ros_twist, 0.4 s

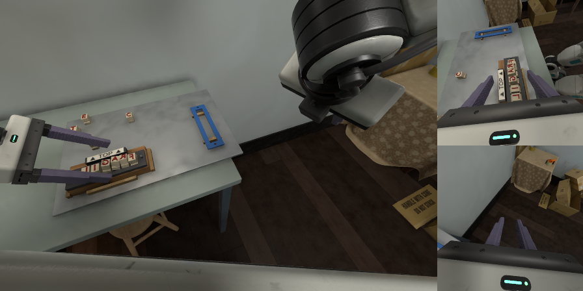R 420 -200 195, 48 -47 -74, -70 -72 0, 35. L 359 298 71, 30 -64 -71, -91 -42 -1, 96. Base. Camera 143 4 442, 59 3 -80, 5 -100 0

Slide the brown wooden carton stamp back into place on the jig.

right_twist: {linear: {x: 0.000, y: 0.000, z: 0.000}, angular: {x: 0.00, y: 0.00, z: 0.00}}
right_gripper: {position: 0.035}
left_twist: {linear: {x: 0.001, y: 0.000, z: -0.056}, angular: {x: 0.00, y: 0.00, z: 0.00}}
left_gripper: {position: 0.096}
cmd_vel: {linear: {x: 0.000, y: 0.000}, angular: {z: 0.000}}
